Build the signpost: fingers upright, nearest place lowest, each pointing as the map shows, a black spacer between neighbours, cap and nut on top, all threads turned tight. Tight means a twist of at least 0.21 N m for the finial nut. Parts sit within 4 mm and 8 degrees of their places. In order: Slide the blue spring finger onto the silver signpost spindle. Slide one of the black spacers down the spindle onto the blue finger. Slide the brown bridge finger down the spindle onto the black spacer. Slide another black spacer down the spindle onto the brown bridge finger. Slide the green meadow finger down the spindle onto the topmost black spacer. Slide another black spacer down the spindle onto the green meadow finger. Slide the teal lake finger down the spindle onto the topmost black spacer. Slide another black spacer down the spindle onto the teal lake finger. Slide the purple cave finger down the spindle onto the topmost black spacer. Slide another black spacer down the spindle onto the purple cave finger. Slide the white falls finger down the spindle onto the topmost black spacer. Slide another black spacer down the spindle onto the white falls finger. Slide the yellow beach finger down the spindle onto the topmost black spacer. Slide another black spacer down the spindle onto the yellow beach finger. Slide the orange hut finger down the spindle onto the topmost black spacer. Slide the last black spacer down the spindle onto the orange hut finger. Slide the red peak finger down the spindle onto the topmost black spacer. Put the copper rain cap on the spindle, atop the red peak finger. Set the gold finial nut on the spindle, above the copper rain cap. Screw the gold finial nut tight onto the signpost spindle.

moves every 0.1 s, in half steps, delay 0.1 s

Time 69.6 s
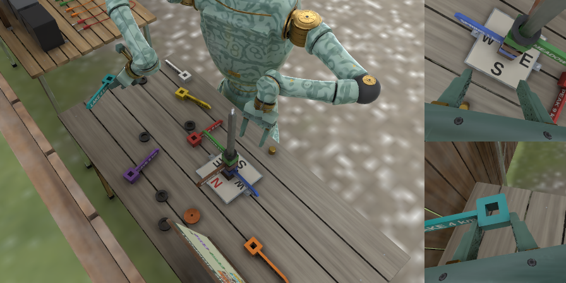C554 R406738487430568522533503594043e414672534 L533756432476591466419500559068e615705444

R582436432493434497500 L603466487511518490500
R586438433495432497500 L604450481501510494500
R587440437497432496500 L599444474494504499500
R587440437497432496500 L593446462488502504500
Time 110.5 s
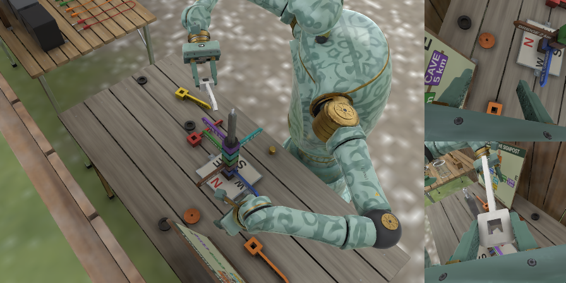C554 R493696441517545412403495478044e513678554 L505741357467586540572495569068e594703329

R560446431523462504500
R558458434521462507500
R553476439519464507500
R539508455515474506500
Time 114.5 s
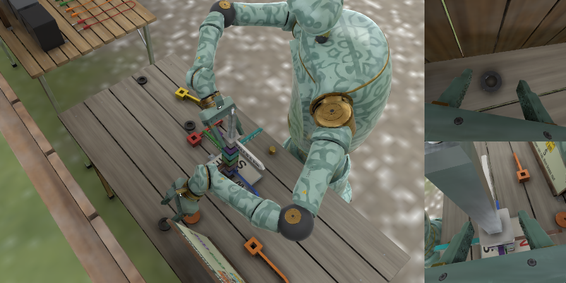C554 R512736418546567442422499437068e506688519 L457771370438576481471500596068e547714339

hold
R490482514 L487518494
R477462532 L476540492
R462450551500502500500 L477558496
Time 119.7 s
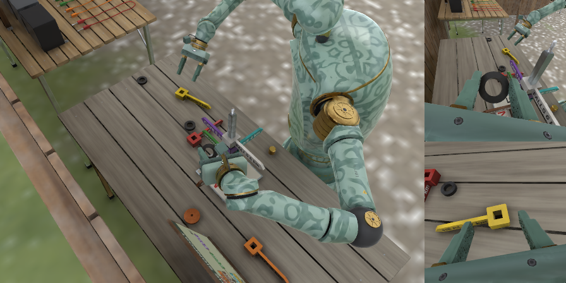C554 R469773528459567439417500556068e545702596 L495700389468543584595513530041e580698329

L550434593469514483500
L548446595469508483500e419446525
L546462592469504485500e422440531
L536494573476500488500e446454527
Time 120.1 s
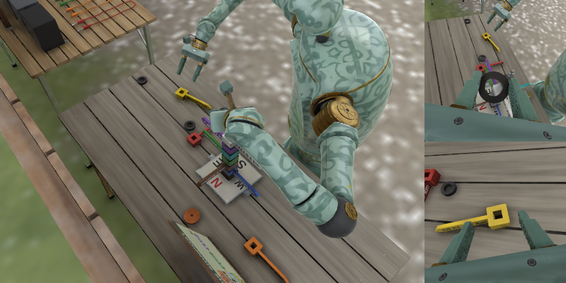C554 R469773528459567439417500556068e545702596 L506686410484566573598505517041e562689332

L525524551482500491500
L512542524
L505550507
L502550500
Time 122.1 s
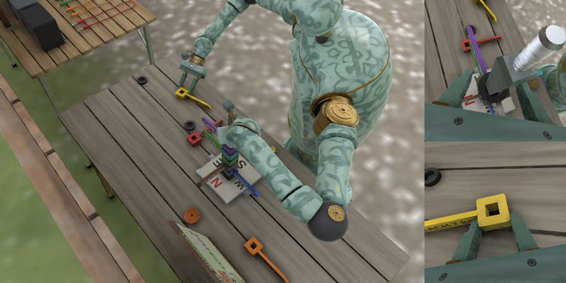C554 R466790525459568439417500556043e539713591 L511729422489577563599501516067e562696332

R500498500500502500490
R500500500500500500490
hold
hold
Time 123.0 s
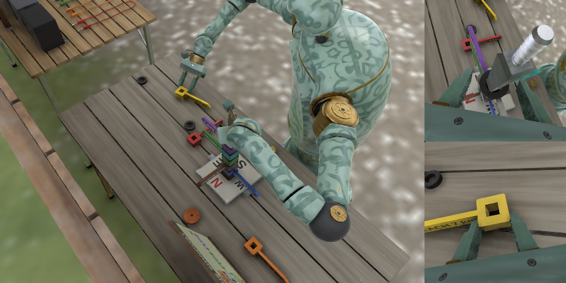C554 R466787525459568439417500556043e539712591 L511726419489577563599501516067e563696331

R507396481502492502500 L510442423500498502500
R512388464502486500500 L506468404499496504500
R516386447502480500500 L506500388499494504500
R521392432504474501500 L505534382499492504500e584524494
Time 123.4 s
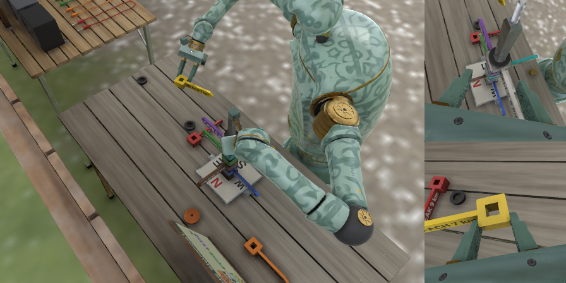C554 R467765519463568437413499550043e540698593 L513717401485577563598504518067e575697329

R525396421504468501500e476450478 L507558383497488505500e583528500
R526402415502464502500e468454469 L512572391498484500500
R528404412501462504500 L519578395500478498500
R530406412501462504500 L530584400501472496500
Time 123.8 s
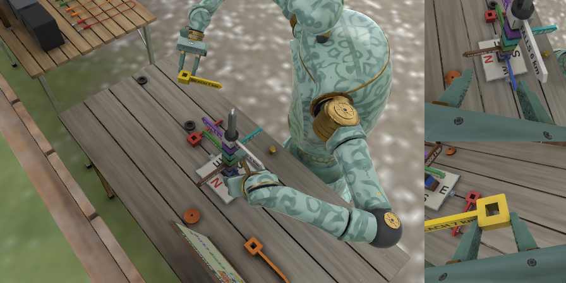C554 R472743502478569431404496527043e536687589 L515730376478576561596505528067e594702329

R530408412501460504500 L540586408503468491500e574516520
R532410412500460502500 L543592418503464491500e573516524
R534412411498460502500 L541598430501464494500e565516526
R536414411496462503500 L537602443500470498500e553516524
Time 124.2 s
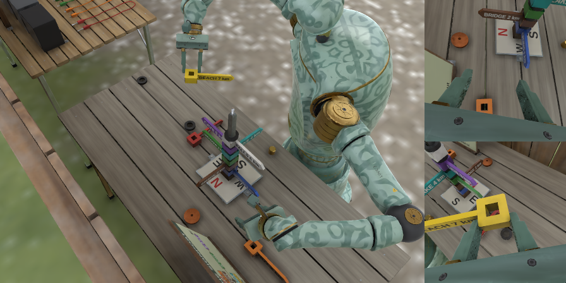C554 R479723482497570428400494498043e527679578 L523750357467576556586499551067e611705334

R538414411496464501500 L531598452498474500500e538522520
R542416408498466500500 L523580466496480503500
R544422408498468498500 L515554479496488503500
R546424409497470496500e477460409 L509528490
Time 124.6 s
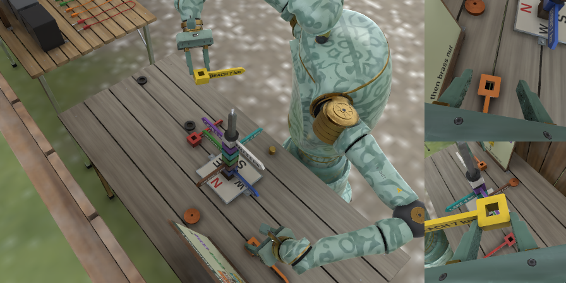C554 R487704462517568429405493471043e519672563 L529769348457576549576500565067e619709338

R548426409499472496500e482464406
R551430406499474496500e488468401
R551438406499474496500 L500498500
R551452406501474496500
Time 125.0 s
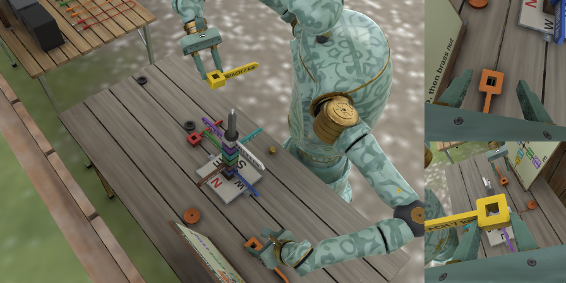C554 R498688441534568434413496451043e515664542 L529772347456576548575501566067e620710339

R550470411501476494500
R542504432501484496500
R526536459500490498500
R511552482
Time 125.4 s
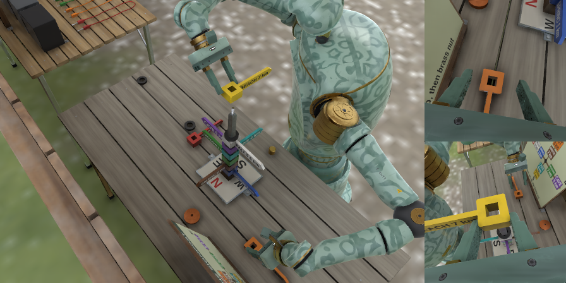C554 R507685424546567442422499438043e515662520 L529772347456576548575501566067e620710339

R503554495
R502548500
R500540502
R500524502
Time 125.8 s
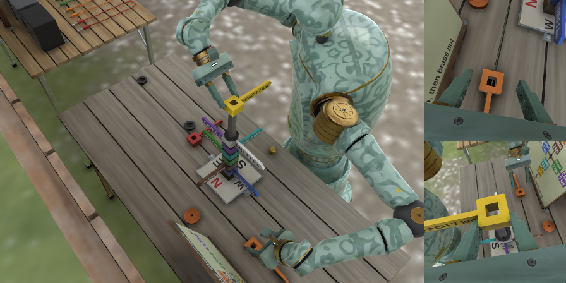C554 R508697423547567442423499437043e512668520 L529771347456576548575501566067e620710339

hold
hold
hold
R500512502
R500528502
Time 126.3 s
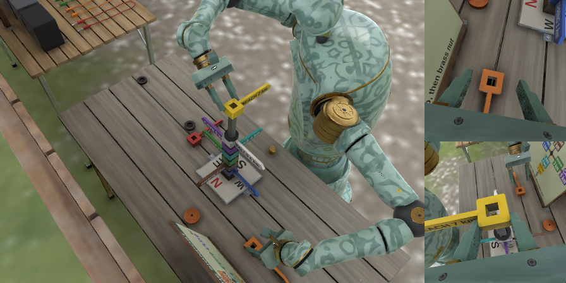C554 R508699423547567442422499437043e511670520 L529771347456576548575501566067e620710339

R500544502e493516505
R500558500
R502582500
R500598502
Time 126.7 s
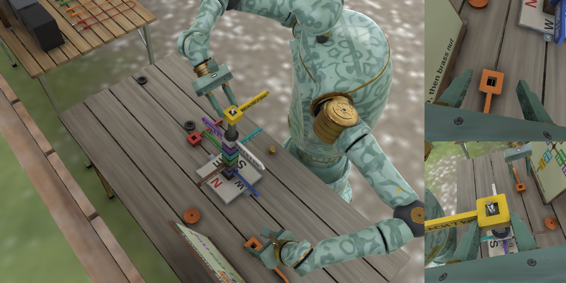C554 R508708423547567442423499437043e510674521 L529771347456576548575501566067e620710339

R500584502
R502554500500500500525
R502524500
hold
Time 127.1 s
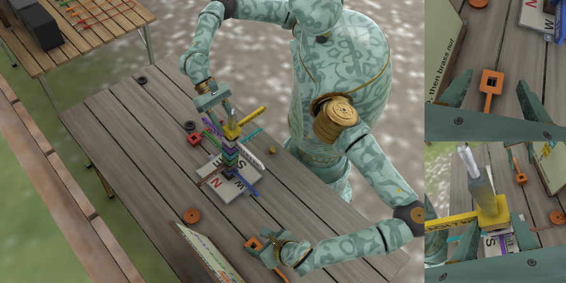C554 R508726423547567442422499437060e507683522 L529771347456576548575501566067e620710339

R500500502
hold
hold
hold
R488480516
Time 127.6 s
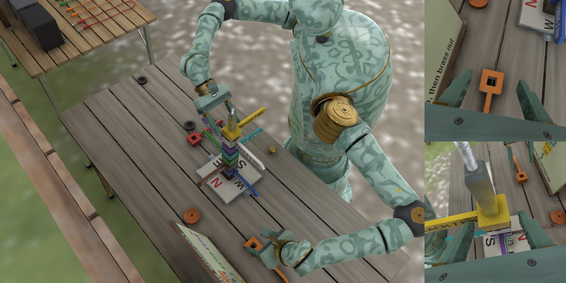C554 R508727423547567442423499437068e507684522 L529771347456576548575501566067e620710339

R475462533
R461444549
R451434561500502502500e510462539
R442432577499510504500e513458555
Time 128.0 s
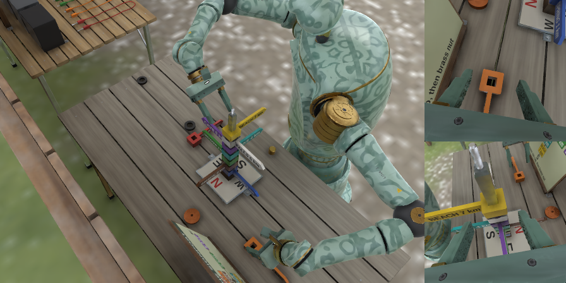C554 R501718431546567442422499437068e507680527 L529771347456576548575501566067e620710339

R435438588497516507500
R429454597496526511500
R427476601496536515500
R432504602499544516500
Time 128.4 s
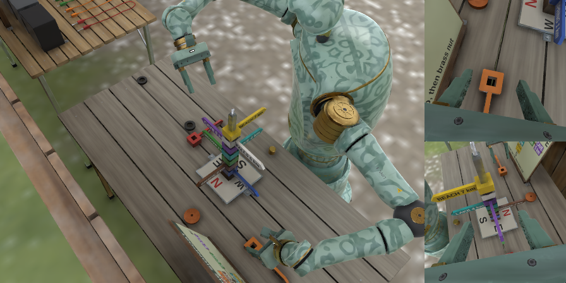C554 R486706451531568434413492451068e511673542 L529771347456576548575501566067e620710338

R434522602501550518500
R438538601505554517500e550494593
R442546603507556515500e552494583
R444552604508556511500e547494565
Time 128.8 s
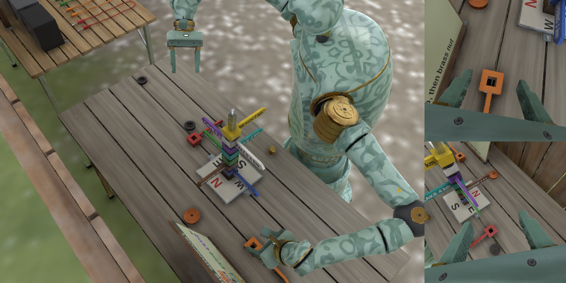C554 R472712473496571430403481487068e520673565 L529771348456576548575501566067e620710338

R447556606509554505500
R447554608509552503500
R447556608508552499500
R447560608506552497500
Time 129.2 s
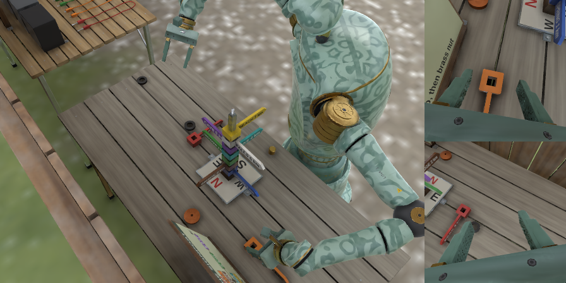C554 R460725497466574442406477525068e529673578 L529771347456576548575501566067e620710339

R447562606503552495500
R444564602501552494500e505530519
R442568601497552492500e497546517 Le500500500
R438574593493550495500e487546504
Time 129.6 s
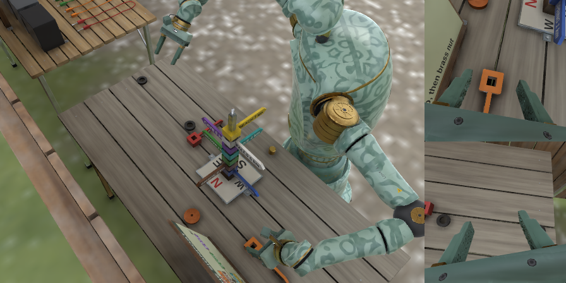C554 R449739520450576459421480558068e533676583 L529771347456576548575501566067e620710339

R433578584489550498500e482552499
R431580572486548500500e474562492
R430588564484544503500e466564481
R426586553481542505500
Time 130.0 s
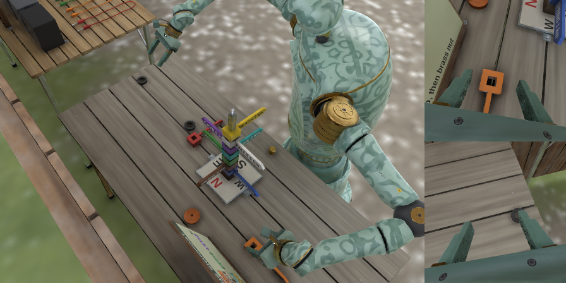C554 R435756537439574472447488584068e529688584 L529771347456576548575501566067e620710339

R430580540481538507500
R446564527485528507500
R464542518489518506500
R481520509494510503500
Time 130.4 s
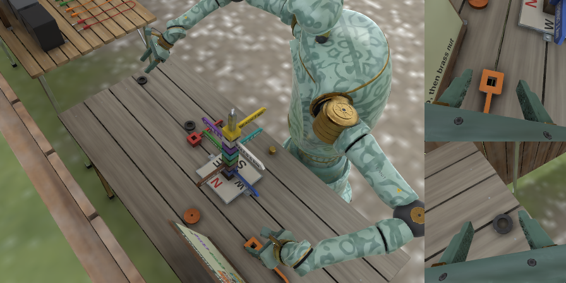C554 R422772546430568478469498595068e523701577 L529771347457576548575501566067e620710339

R492506501
hold
hold
hold
hold
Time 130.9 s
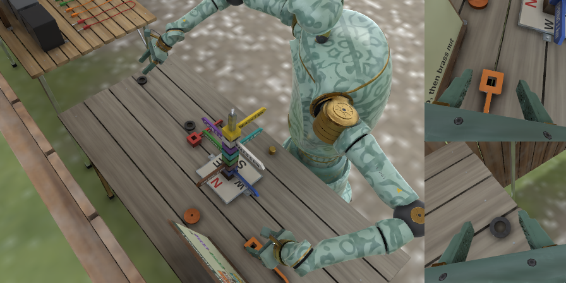C554 R420774546429568479471499596068e521704576 L529771347456576548575501566067e620710339

R489516496
R477536494
R477558494
R483570495
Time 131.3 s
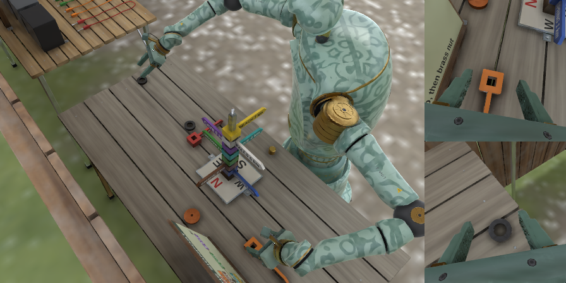C554 R417779545429568479471499596068e519708572 L529771347456576548575501566067e620710339

R491562497
R498542500
R500520502
R500506500500500500460
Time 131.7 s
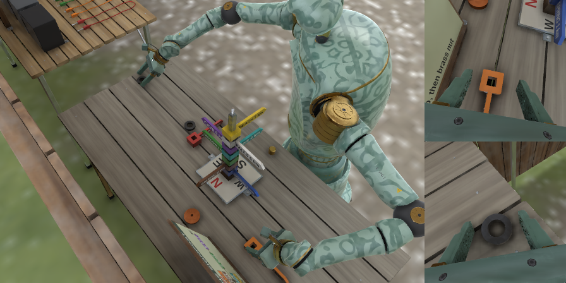C554 R416791545429568479471499596068e518719566 L529771348456576548575501566067e620710339

R500500500500500500460
R502500500500500500460
R502500500500500500490
R500500500500500500490
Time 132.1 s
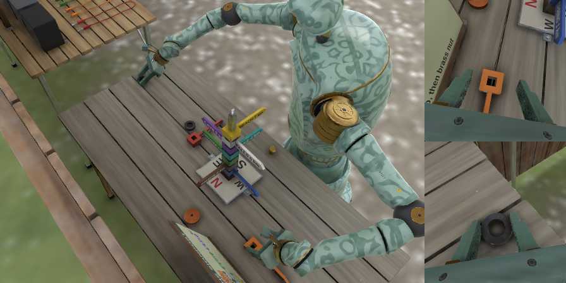C554 R415791545429568480471499596044e518720565 L529771347456576548575501566067e620710339

R500500500500500500490
hold
hold
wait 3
R502476500
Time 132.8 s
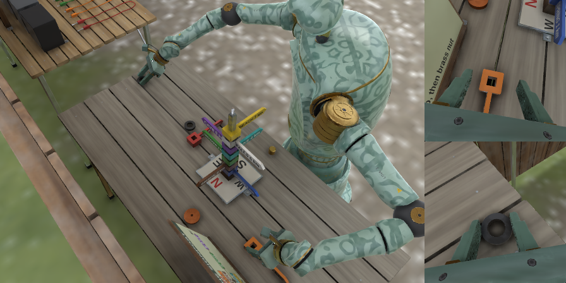C554 R415791545429568480471499596044e518720565 L529771347456576548575501566067e620710339

R502446500
R507412491500498498500
R517394481499494496500
R530390463497490494500e516414534
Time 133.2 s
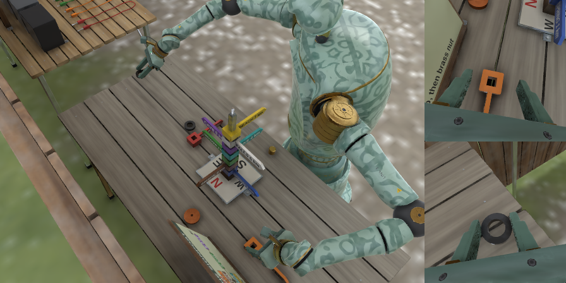C554 R416778543430568479470499595044e518711569 L529771348456576548575501566067e620710339

R542392446497486492500
R554400432496482490500
R560410421496478488500
R565418412498474488500
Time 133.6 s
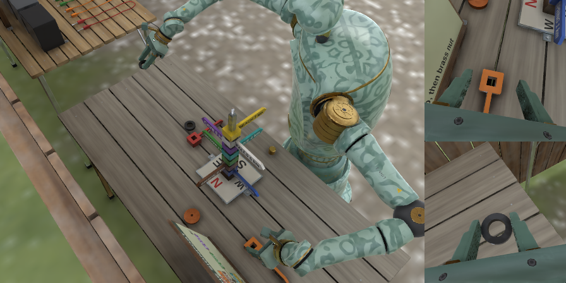C554 R426755531436571470460503592044e522694576 L529771347456576548575501566067e620710339

R570422405498472490500
R571426403498472490500
R571430401500470490500
R571432399501468492500e497458480
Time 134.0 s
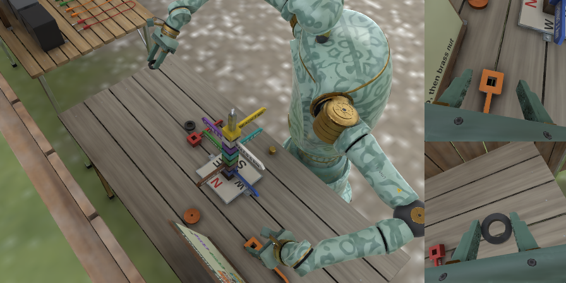C554 R440739511449575458444508582044e525684577 L529771348456576548575501566067e620710338

R570434397501468496500e494458475
R570434397502468498500e493462469
R570434397502466498500e488468465
R570434397500464500500e488470463
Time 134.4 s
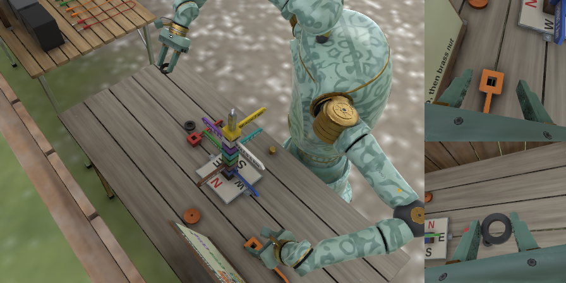C554 R455725489462577449426508567044e523675572 L529771347456576548575501566067e620710339

R573436399498464500500e490468461
R573432401498466502500e489470459
R573432403497466505500e487478458
R574432405497466505500e489478455
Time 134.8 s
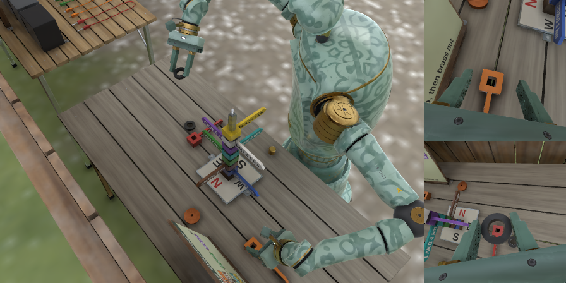C554 R470710467476576440411507546044e521668563 L529771348456576548575501566067e620709338

R574434407494466503500e490476449
R574432409494466503500
R576432408493466505500
R578436408493466505500
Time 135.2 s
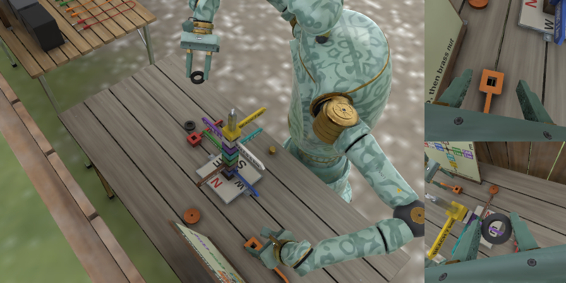C554 R486695447490574433402505521044e519662552 L529771347456576548575501566067e620710339

R578440408491466506500
R580452408491466506500
R577470414490468504500
R560504433492474503500
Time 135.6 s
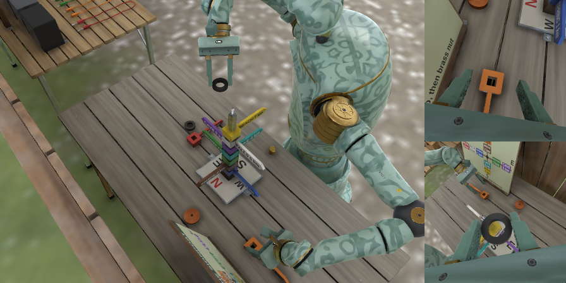C554 R503683426505569428400502495044e517659536 L529771347456576548575501566067e620710339

R540538457494484503500
R519554479496492501500
R505556495
R502552502
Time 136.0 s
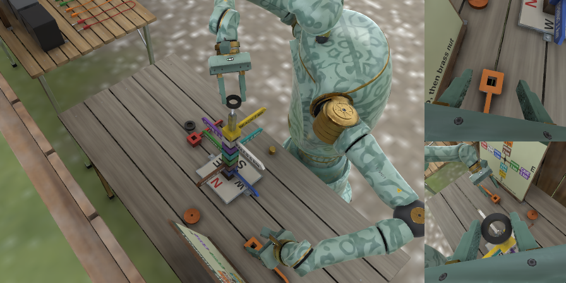C554 R510691418512567427401500484044e514663528 L529771347457576548575501566067e620710339

R500544502
R500524502500500500500
hold
hold
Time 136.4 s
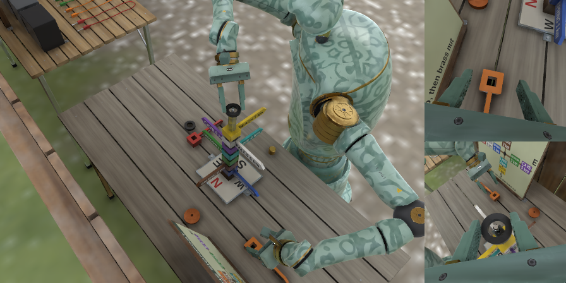C554 R511699418512567427401500484044e512667529 L529771347456576548575501566067e620710339

hold
R500520500 L492518511
R500544500 L483540521
R500570500e490526504 L483558519e478522491
R500586502e488532502 L490568512e479526493
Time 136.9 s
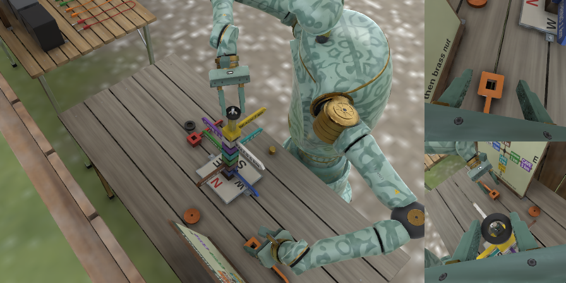C554 R511704418512567427401500484044e511669530 L527776350457576548575501566067e618711337

R502574502e490528500 L497556505
R502550502500500500524 L500538502
R502524502 L502518500
R500508500
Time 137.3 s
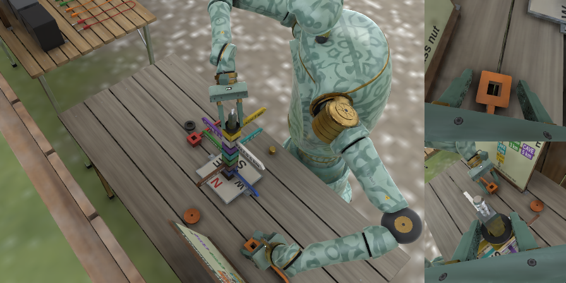C554 R511719418512567426401500484052e509675530 L525788352457576549575500566067e613715336

R500500500
L502500500500500500460
L502500500500500500460
L500498500500500500460
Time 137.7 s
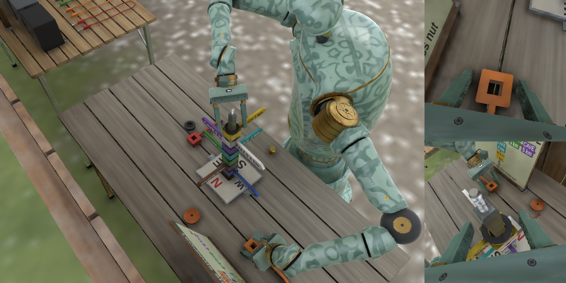C554 R511721418512567427401500484068e509676530 L525789351456576548575501566066e613715336

L500498502500500500460
L500498502500500500490
L500500500500500500490
L500500500500500500490
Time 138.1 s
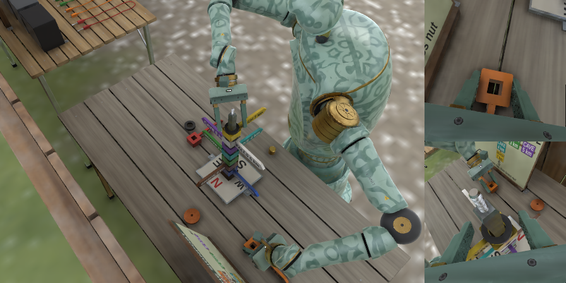C554 R511721418512567427401500484068e509675530 L525789351456576548575501566044e613715336

hold
hold
L502498500
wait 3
R497482519 L500476500
R494466539 L500450502
R490456560e505494528 L493420509500506502500e512482502
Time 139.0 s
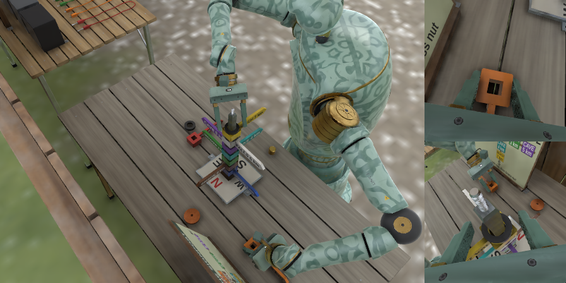C554 R510719419512567427401500484068e509675531 L525787351456576549575500566044e614714336

R482458574500502500500e513492567 L485400517501514504500e502480500
R462486587500504498500e514506583 L472390529503526506500e480482487
R449522596501506496500 L464388540503534506500e456484481
R438554593503508495500 L457390548505540507500e442484477
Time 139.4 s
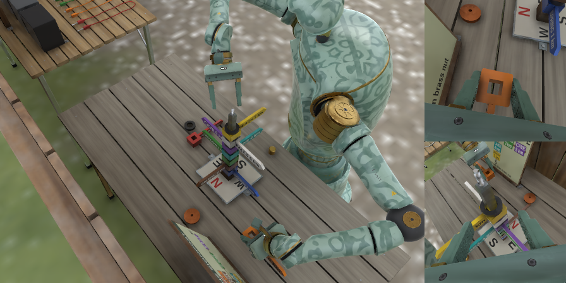C554 R505712435510567426401500486068e512674546 L522767355460575553581502558044e614709336

R439572585501510496500 L458390552505544507500e429480475
R444584576500512498500 L462392555505544507500e423480478
R447592572500512498500 L467390558505542507500e420478483
R452598567500512498500 L473390557505542507500e419476487
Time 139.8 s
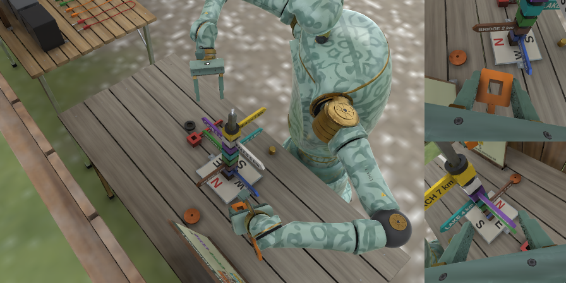C554 R492727454507567426400503493068e514685562 L514743365475572565595506530044e599706330

R456602564498514500500 L479388558503542506500
R457604562498514502500 L487390559503540504500
R459604559499512504500 L494392562503540504500
R461602557501510504500 L499396567500540502500
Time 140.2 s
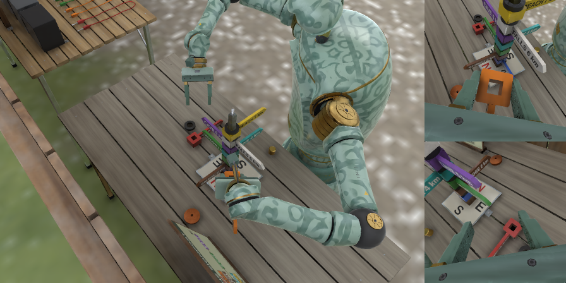C554 R482750468500566425400504503068e518699571 L509719378494570571600509499044e581699329

R462594555503510504500 L503400570498540500500
R471574543503508504500 L508404576496544499500
R481550530503504504500 L511410579496546499500e405436540
R490524514 L512422583493546497500e409432549
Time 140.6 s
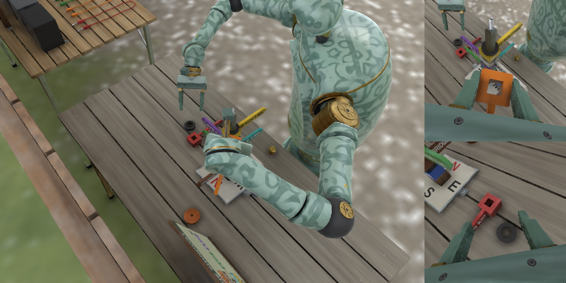C554 R475770480493567426400501510068e521711574 L510697393516571568594509468044e561690333

L514432587491548497500e411432561
L512454587491548497500
L511476581492544499500
L510512559494534501500
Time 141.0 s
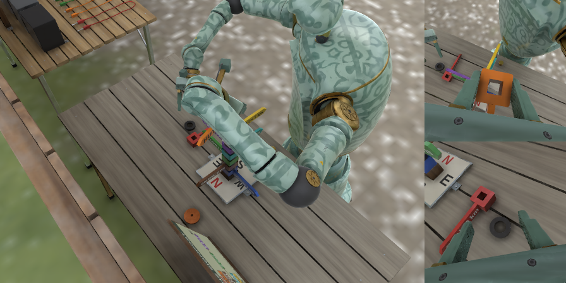C554 R473774482492567426401500510068e521713574 L512682412540575553577504436044e541675345

L508542535496520501500
L504556513498508500500
L501554504
L500548500500500500500
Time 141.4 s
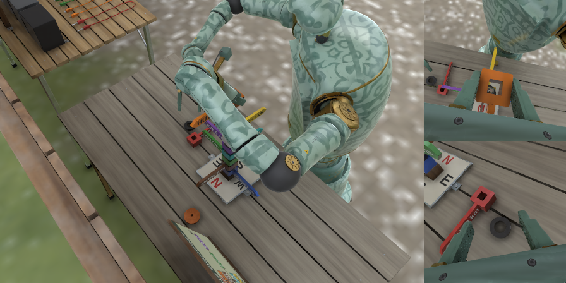C554 R473774481492567426401500510068e521713574 L513689421549577542564501423044e534675351

L500540500
L502524498
hold
hold
